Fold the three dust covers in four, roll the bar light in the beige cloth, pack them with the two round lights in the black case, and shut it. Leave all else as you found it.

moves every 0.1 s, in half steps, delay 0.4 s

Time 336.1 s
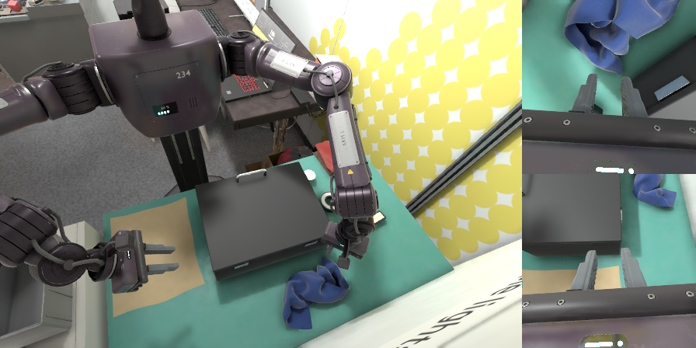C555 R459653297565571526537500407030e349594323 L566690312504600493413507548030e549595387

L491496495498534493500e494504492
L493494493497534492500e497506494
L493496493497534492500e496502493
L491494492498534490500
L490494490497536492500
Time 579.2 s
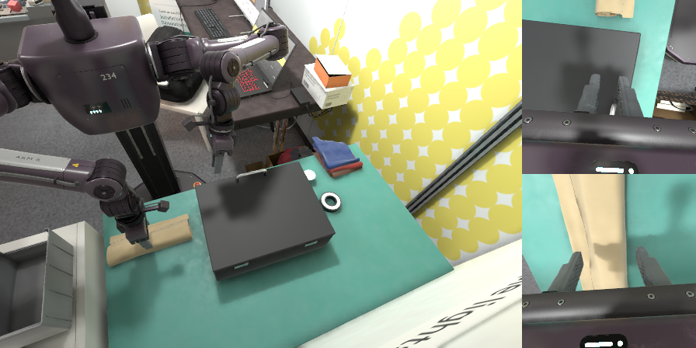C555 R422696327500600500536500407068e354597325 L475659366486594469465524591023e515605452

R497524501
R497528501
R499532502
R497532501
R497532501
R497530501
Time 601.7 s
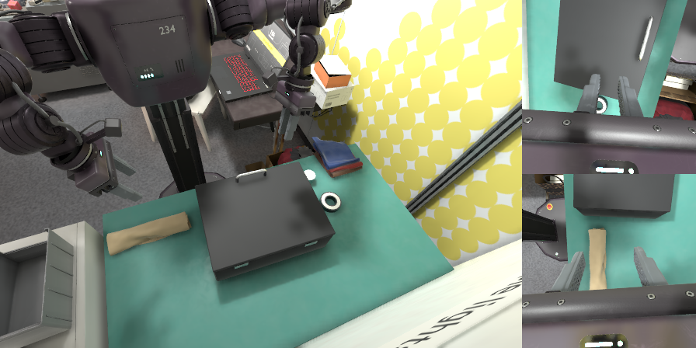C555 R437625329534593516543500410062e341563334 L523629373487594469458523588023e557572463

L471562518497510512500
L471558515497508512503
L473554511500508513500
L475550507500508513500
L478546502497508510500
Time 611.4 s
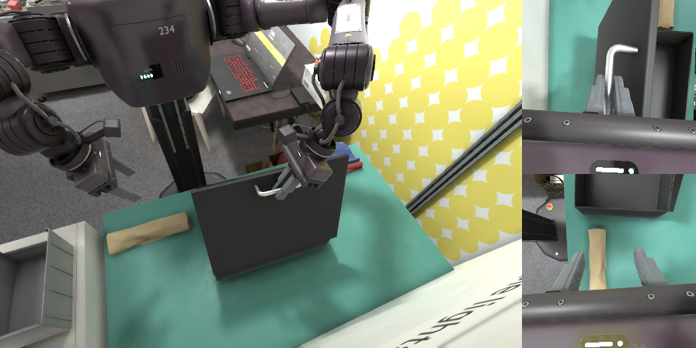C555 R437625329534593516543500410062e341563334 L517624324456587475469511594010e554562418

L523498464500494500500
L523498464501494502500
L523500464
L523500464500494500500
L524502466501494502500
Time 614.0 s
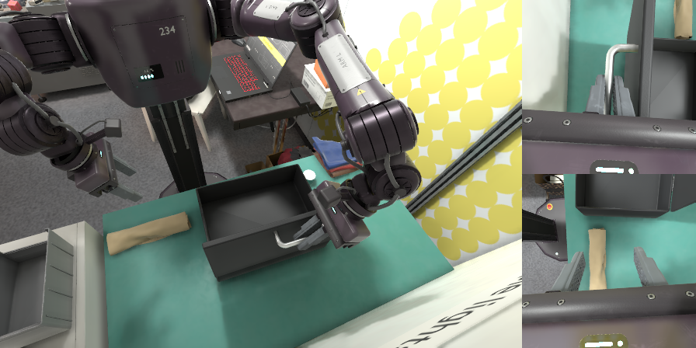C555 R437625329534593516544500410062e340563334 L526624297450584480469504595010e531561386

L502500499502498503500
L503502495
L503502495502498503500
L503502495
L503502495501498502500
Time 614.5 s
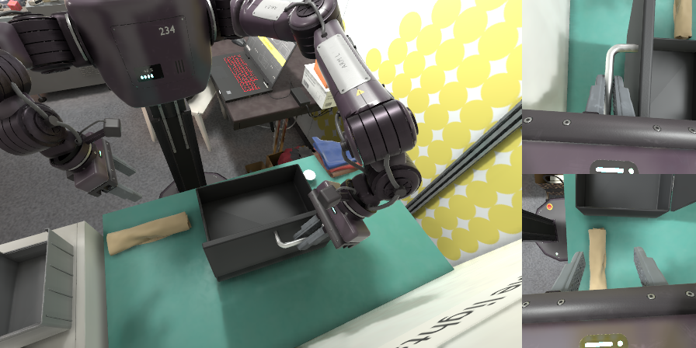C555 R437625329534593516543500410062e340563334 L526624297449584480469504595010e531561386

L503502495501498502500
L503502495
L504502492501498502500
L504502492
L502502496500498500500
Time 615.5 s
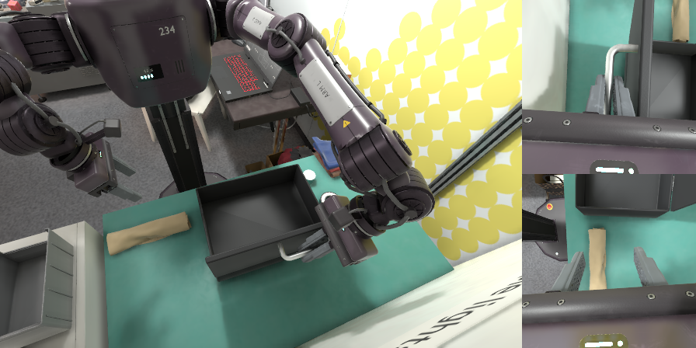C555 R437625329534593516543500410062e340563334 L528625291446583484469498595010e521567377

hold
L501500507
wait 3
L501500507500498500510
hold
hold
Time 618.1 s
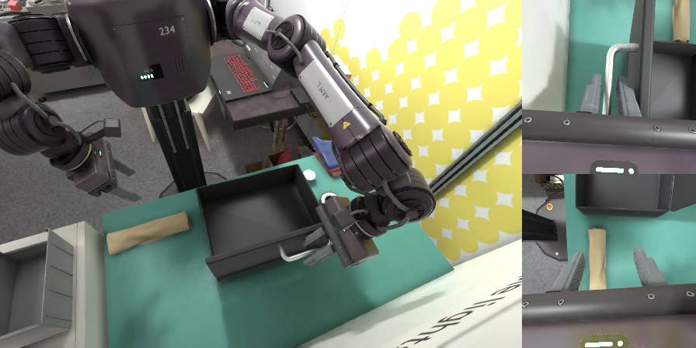C555 R437625329534593516543500410062e340563334 L528626291446583484468498595020e521567377

R494502502500502500500 L508488507
R488504501500504500500 L512482509
R486506501500504500500 L513476510
R483508501498504501500 L514472512
R480510500498504501500 L514472512499500498500
R479510499500504500500 L517470512496500498500
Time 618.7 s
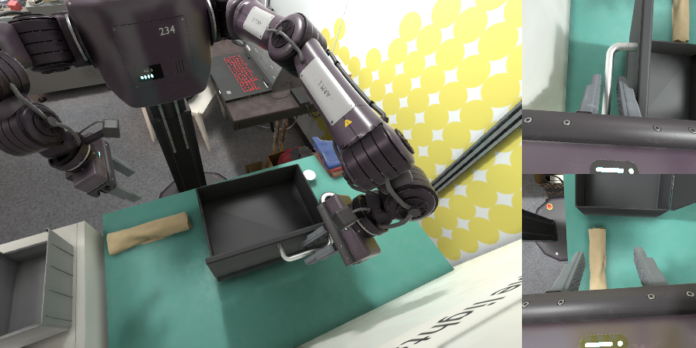C555 R436625328534593516543500410062e340563335 L529624292446583484468498595020e521567377

R479510499500506500500 L517468512494500499500
R476510499498506501500 L514470512493500498500
R473512498498506501500 L514470512492500496500
R470514498500506500500 L510472520489500496500
R469514496501508502503 L503476533486498496500
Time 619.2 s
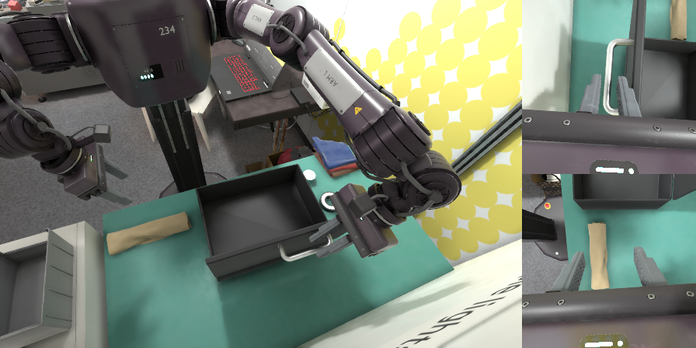C555 R431628328534593514539500408062e335566337 L533617293447583483468499595020e522564378

R469514499500508503500 L500484546486498496500
R472514499498506501500 L499488557488500494503
R473514498500506500500 L501492566491502492500
R473512498500508500500 L502494570494500489507
R473512498498508501500 L503498572496498488500
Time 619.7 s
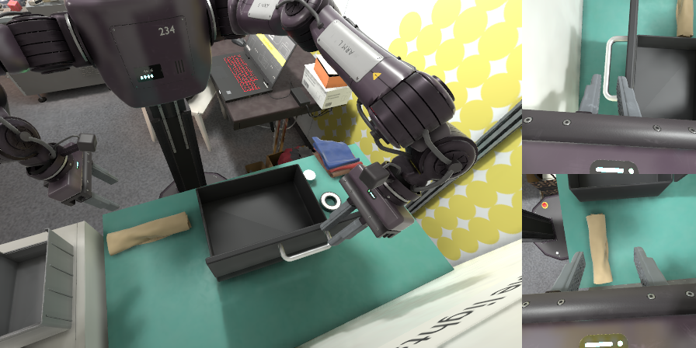C555 R422632326534593512532500405062e328572343 L536609298450583473467511594020e533554390

R472514497498506501500 L507502571496498488506
R469514496500506500500 L520518574498498484500e533506574
R468516495501506502500 L533534574499498483506e526510571
R469516496500508503500 L536544568499496483500
R472514497498508501500 L536548558500496480505
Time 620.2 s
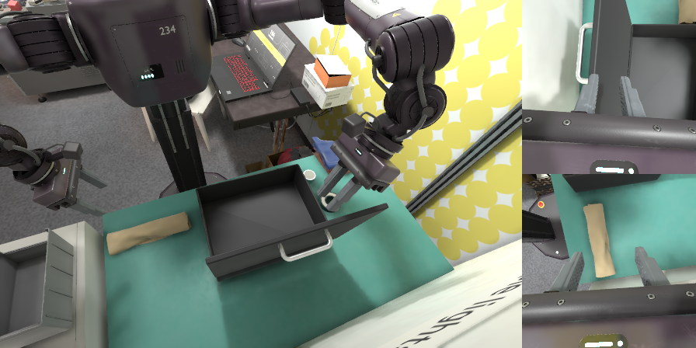C555 R416636325535593509527500404065e324576348 L537608314458584467468520593027e549555411

R476510499 L528540542495504478500
R479508499500504500500 L518532526493510478505
R480508498 L515528519491512476500
R482508496498504501500 L514526517491514476505
R483508498 L512524516490516477500
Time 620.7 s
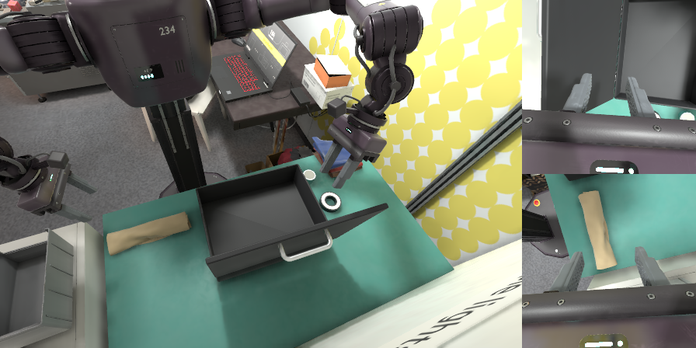C555 R407640323535594507520500402065e319581355 L545617332474590464469527591044e556560432

R486506501500502500503 L512524516489516476505
R486506501 L513522513489516476500
R484506500500502500500 L513520513489516476504
R484506500500504500500 L511520511489516476500
R487504500500504500503 L509520511491516476506
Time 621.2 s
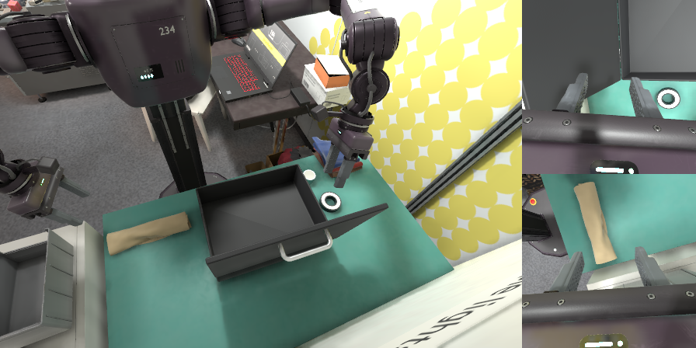C555 R402643322534594505517499401065e317584359 L550626337489590459488540591054e558564441

R490504500 L506518508491516476500
R490504500500502503500 L508516507489516476504
R490504500 L508514507489514476500
R493502501500504500500 L507512505489514476505
R494502502 L504508502489516476500
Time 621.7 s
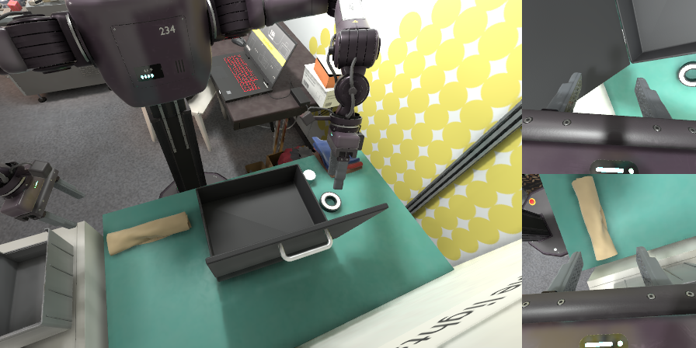C555 R398645322535594505514500401068e316586362 L553632340503587451513549586069e559568448

R496500501500502500500 L504504502490516477500
L502504503491512482500
R498500501498502501500 L501502502494508487500
hold
L498498501499502498503
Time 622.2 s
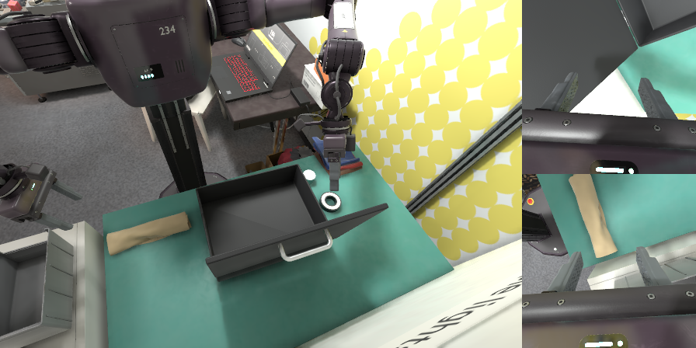C555 R396646321534594504512500401068e315586364 L555636341515578440540551576078e559574456

hold
hold
hold
hold
hold
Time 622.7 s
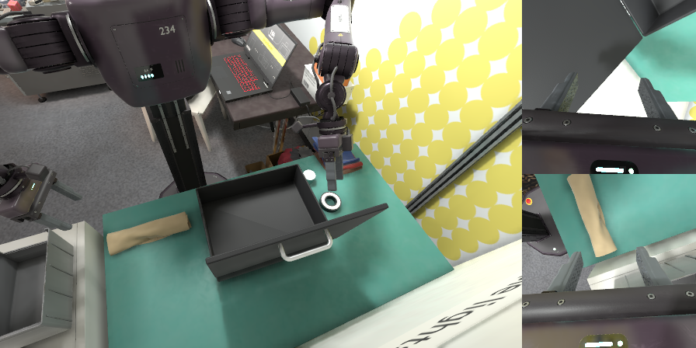C555 R396646321534594503511500401068e315586364 L556636341518575436548550572078e558575458

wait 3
R500498503 L499500498
L500500497
hold
hold
R500498503
hold
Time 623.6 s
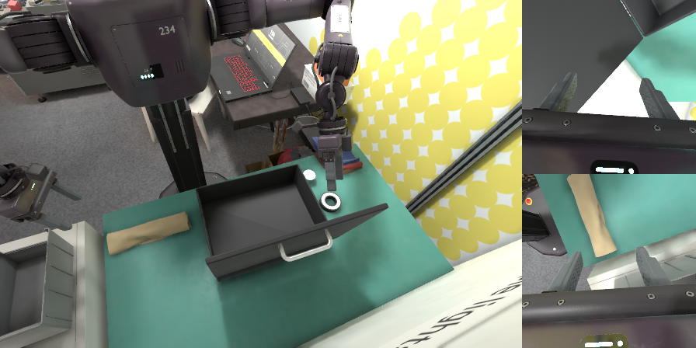C555 R396646321534594503511500401068e315586364 L556636340518575436548550572081e559575458

B500499506
B500498517
B500497532
L500498503 B500495545
B500494555
B499493563
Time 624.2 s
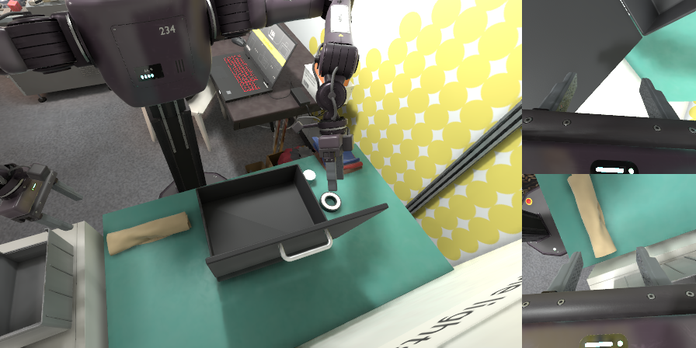C555 R397646321534594504512500401068e315586363 L557636342519575436547550573081e558575458

B499493569
B500492571
B500492569
B500493565
B500494559
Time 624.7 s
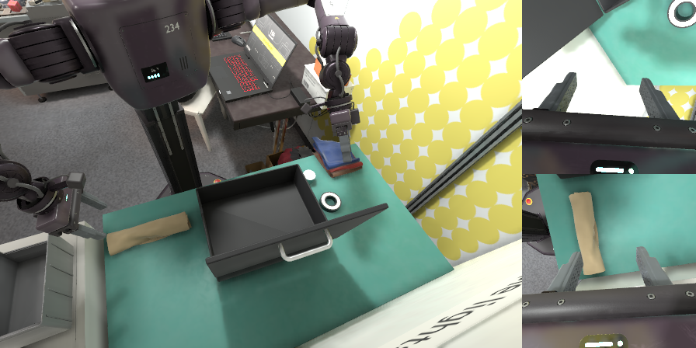C555 R418646316532594511532500405068e327586343 L570637368531575441531550581081e549575480

B500495549
B500496537
B500497523
hold
hold
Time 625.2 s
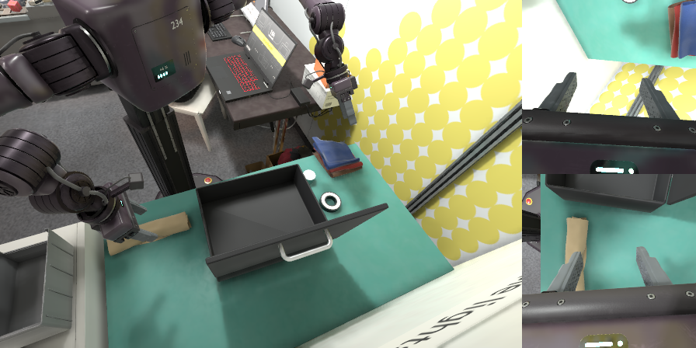C555 R443646315528594518554500416068e350586318 L578636404545575451510550586081e529575508

hold
hold
hold
L496512517496496501500
L493528533490490501506
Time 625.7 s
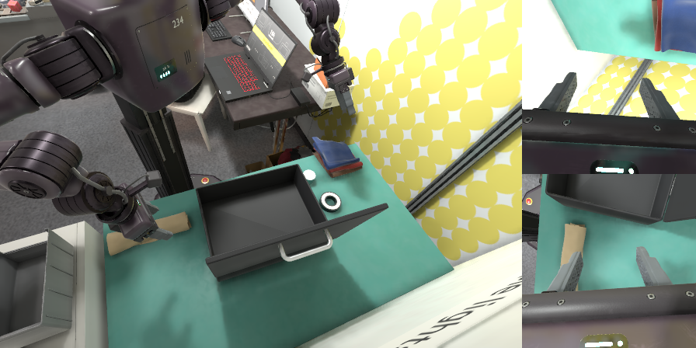C555 R449646316527594520559500419068e358586312 L578636412547575453506550586081e522575515

L491544552484486504500
L491556562480484505511
L491564564480482505500
L493564562480480505515
L492562556480480505500e455510527
L493562551480482505504e468496519
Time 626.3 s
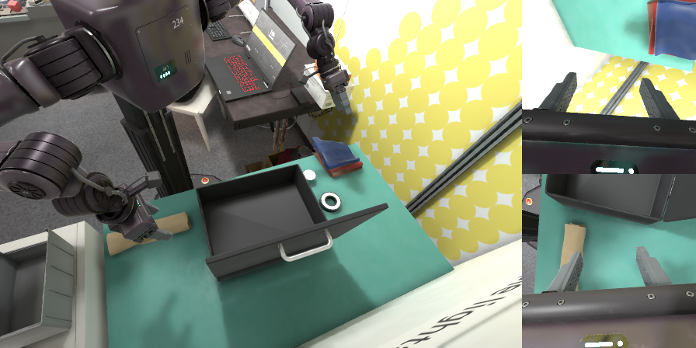C555 R449646316527594520559500419068e358586312 L577642418549572452499556583081e516581521

L495564547480484505500e485490508
L496564541480486503503e502490500
L496564539479490497500e517490493
L495566537481496493500e532496483
L497564533481500493500
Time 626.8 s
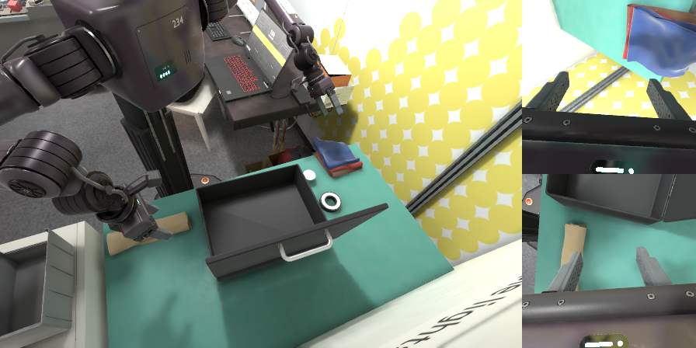C555 R449646316527594520559500419068e358586312 L576660434555566448482570569100e501586531

L498564529481500493505
L498562527480500491500e553534458
L498562525480500491500e544552457
L499558520481500493500
L497562519479500493500
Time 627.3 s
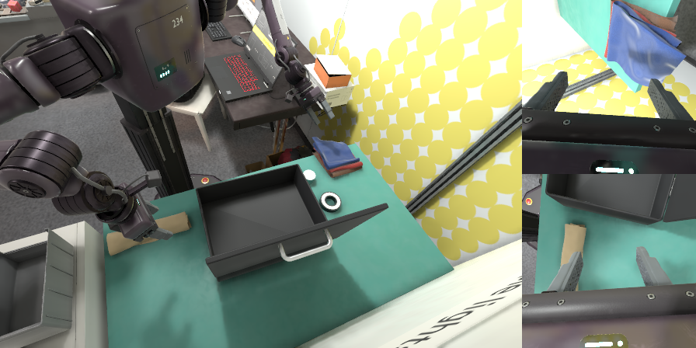C555 R449646316527594520559500419068e358586312 L575679445560554441479582554103e507584528

L498556512478500491500
L499550510478498491500
L499548510478498491500
L501544510480498491500e468602458
L501538508482498490500e456598460
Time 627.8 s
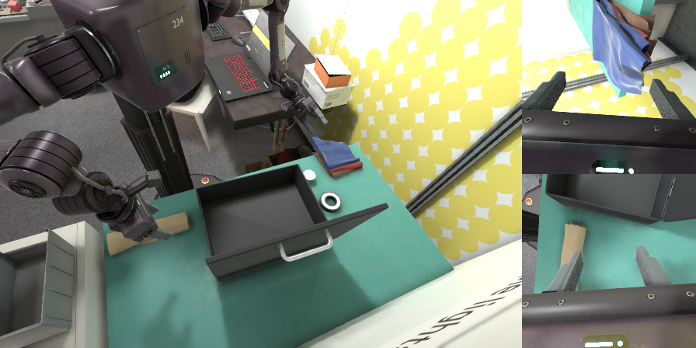C555 R449646316527594520559500419068e358586312 L575698451563536431486592536108e519604513

L501536508483498492500
L506522489482502490500
L510512484484504490500e423590432
L499516508493498497500e426574438
L490518528500494502500
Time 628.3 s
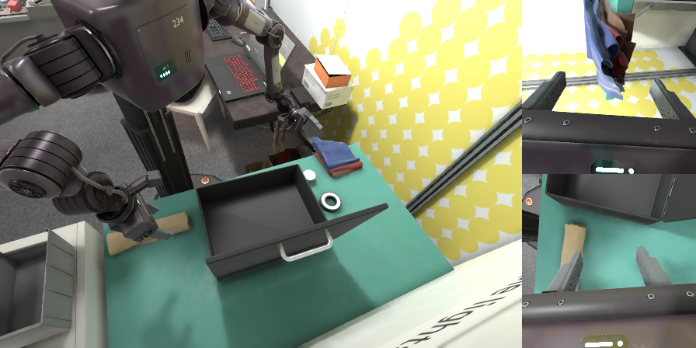C555 R449646316527594520559500419068e358586312 L575710453565519426493598518108e514626503

L494506513
hold
hold
L512494496
L519490491500502500497
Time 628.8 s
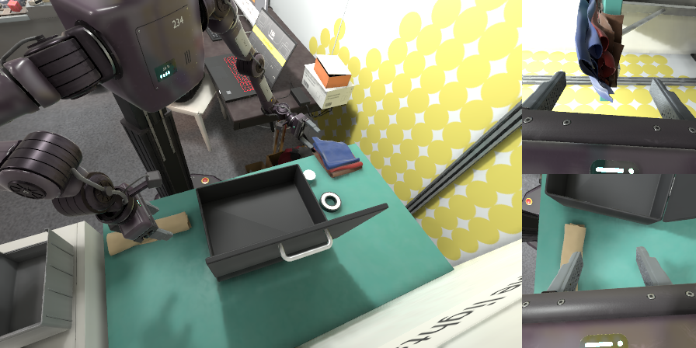C555 R449646315527594520559500419068e358586312 L575715453565508425497600508108e497646489

L528486486498504500500
L534486483498504498500
L535486479498504498500
L531488479498504500492
L527494480498504500500
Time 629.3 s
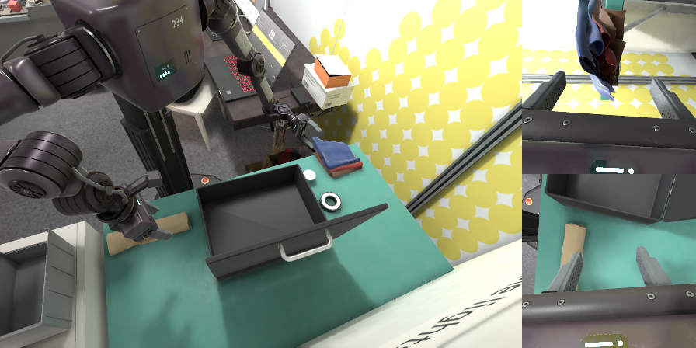C555 R449646316527594520559500419068e358586312 L578714452565508424497600508108e499646487

L521498481
L519496481498502498500
L517498481498504498500
L517498479
L516498482500504500500
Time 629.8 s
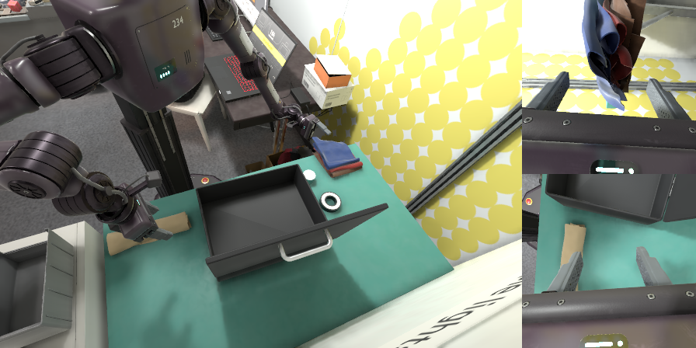C555 R449646316527594520559500419068e358586312 L586712447562507422497600506100e501646484

L512500482498504500500
L510498482
L508496485498502500500e508498497
L505498491e505496503
Le502498502
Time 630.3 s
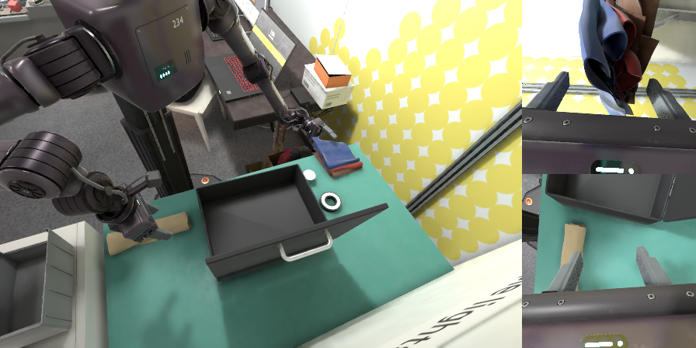C555 R449646316527594520559500419068e358586312 L592712441559504420499600504100e504646478

hold
hold
hold
L499498496498502498500
L499496492e502500498
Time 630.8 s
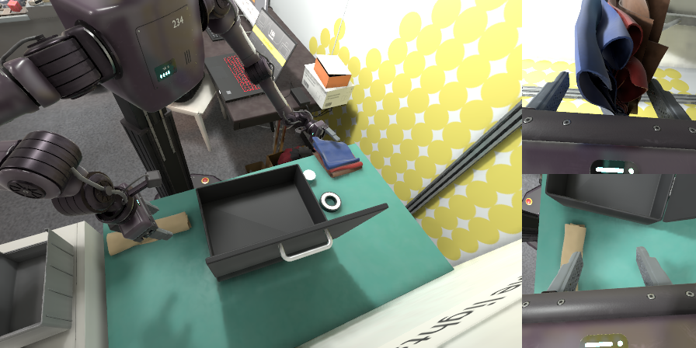C555 R449646316528594520559500419068e358586312 L594711438558503419499600503100e505645478

L500494488498500498500e501500504
L499494490495500497500e500500498
L497492496
L496490503
L497490507
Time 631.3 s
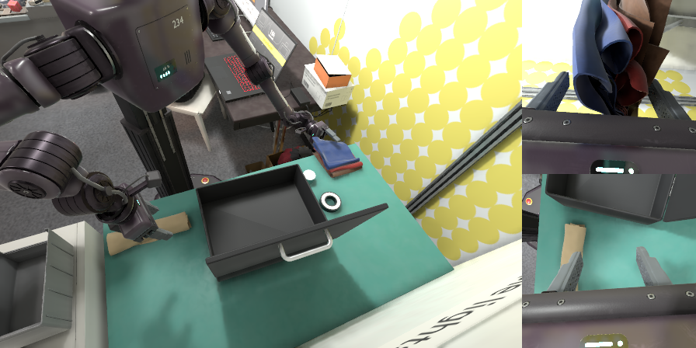C555 R449646316527594520559500419068e358586312 L594711436558502418499600502100e505645477

L495492507
L495494509
L495494509
L497494508
L497494507
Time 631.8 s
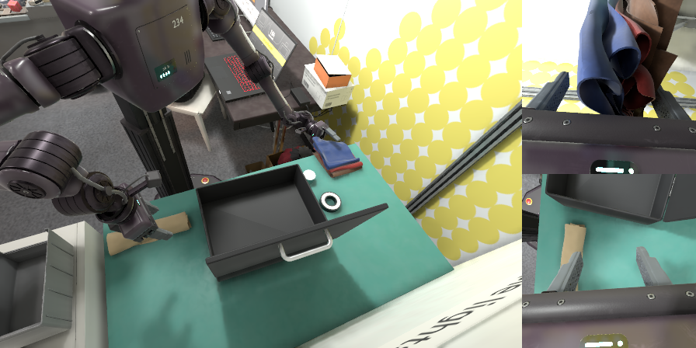C555 R449646316527594520559500419068e358586312 L594709436558500418500600500100e504645480

L495494509
L494496511
L494496511
L495496509
L497494507
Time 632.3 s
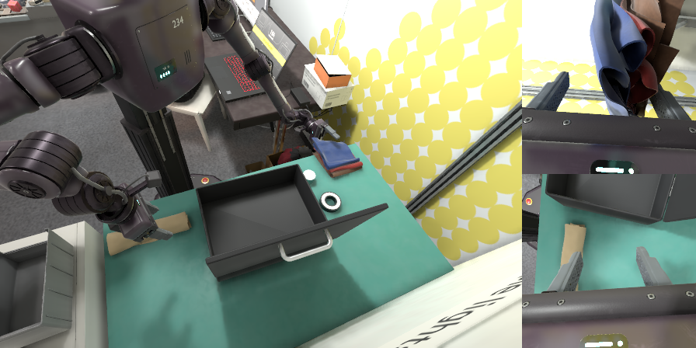C555 R449646316527594520559500419068e358586312 L593708438558500418500600500100e504645483

L497494505
L497492505
L496490503
L498492502
L498492502
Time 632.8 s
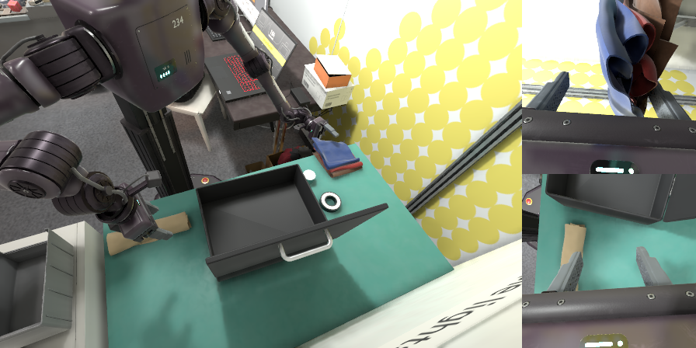C555 R449646316527594520559500419068e358586312 L592708440558500418500600500100e503644486

hold
hold
hold
L500496500500500500496
L500494498500500500487
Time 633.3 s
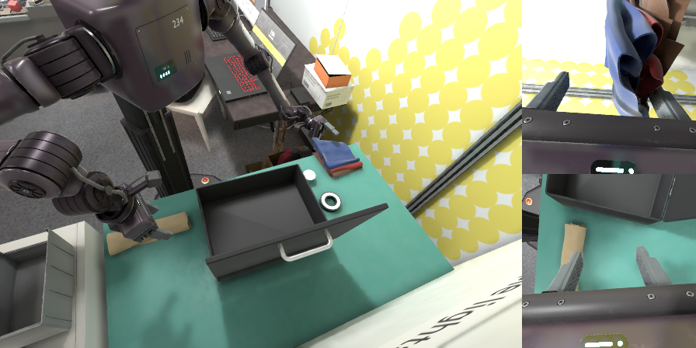C555 R449646316527594520559500419068e358586312 L592706441558500418501600500100e503643489

hold
L498496500500500500472
hold
L500500500500500502477
L500502498502500502500
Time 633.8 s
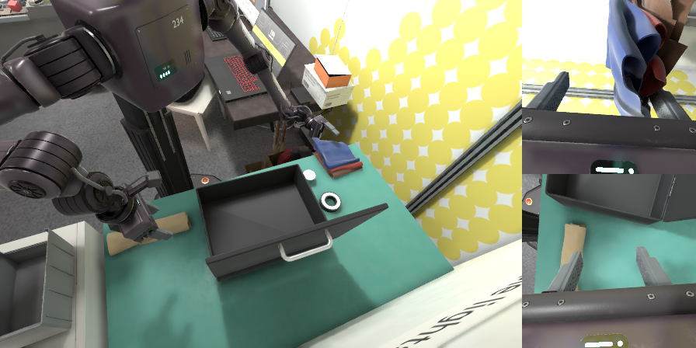C555 R449646316527594520559500419068e358586312 L592705440558500418500600500100e503642490

L500504498502500500489
L498506500502500500500
L498506498502500502490
L498506500
L498506500502500500492
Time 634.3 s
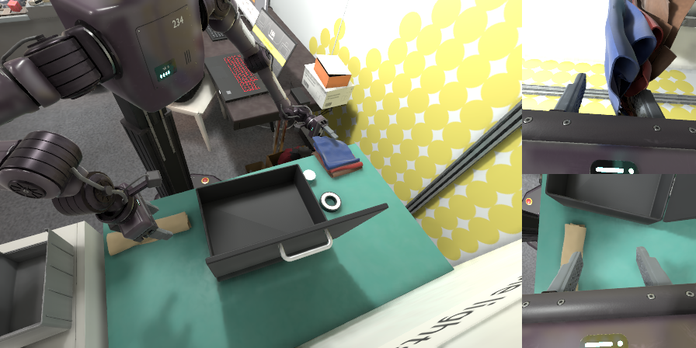C555 R449646316527594520559500419068e358586312 L592706440558501418499600501051e504642491

L498508500
L498508502500500500493
L498506500
L498504500500500500496
L498504500
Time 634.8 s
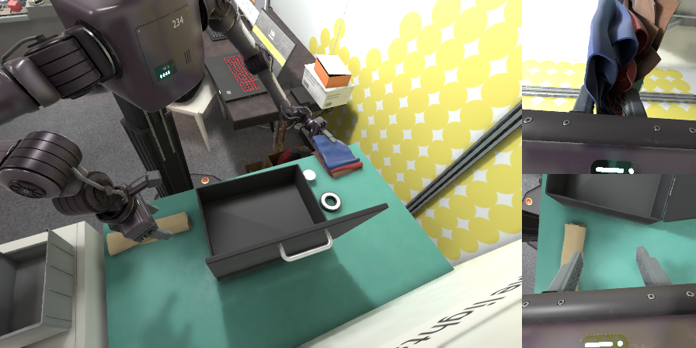C555 R449646316527594520559500419068e358586312 L592708440558503418499600503029e504642490

L500502500
hold
hold
hold
hold
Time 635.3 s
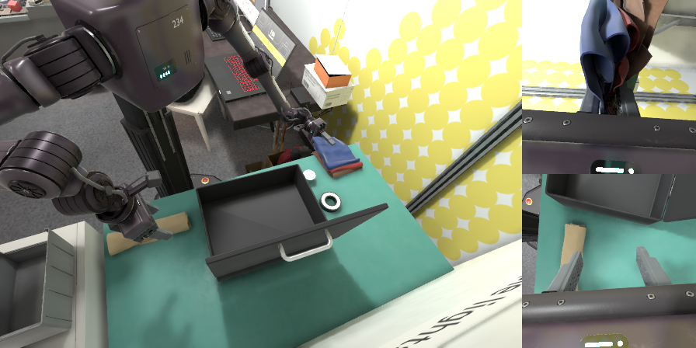C555 R449646316527594520559500419068e358586312 L592710440558503418499600503018e504644486

L498500502500500500482
hold
L498498500
hold
hold
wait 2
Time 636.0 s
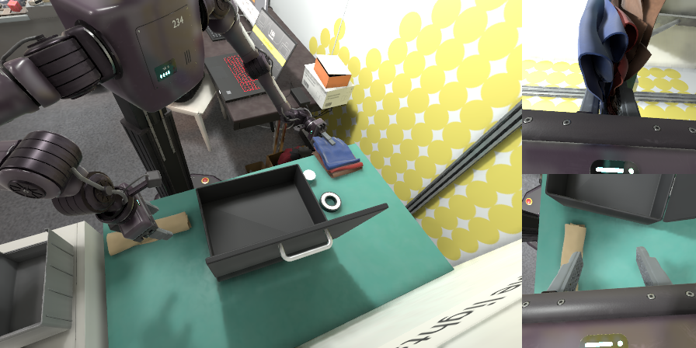C555 R449646316527594520559500419068e358586312 L592711440558503418499600503018e504644485

hold
hold
hold
hold
hold
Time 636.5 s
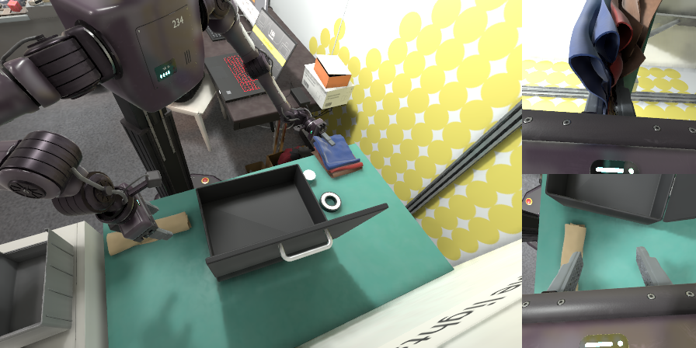C555 R449646316527594520559500419068e358586312 L592711440558503418499600503011e504644485

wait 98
L502490498504500499500
L502482498508500503500
L500478500513500506500
L498476498517500508500e541432571
L497476496519500507500e541426559
L499476496519500507500
L499476494519502507500
L501474494519502507500
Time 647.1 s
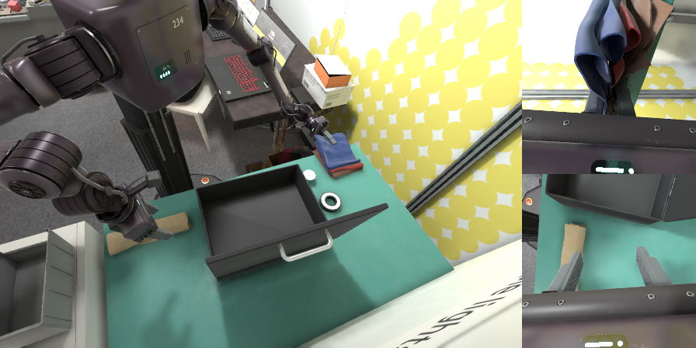C555 R449646316527594520559500419068e358586312 L593707439558512419496599511011e507637496

L501474492521500507500
L501474492522500509500
L503474490522500509500
L504476487522500509500
L504476485522502509500
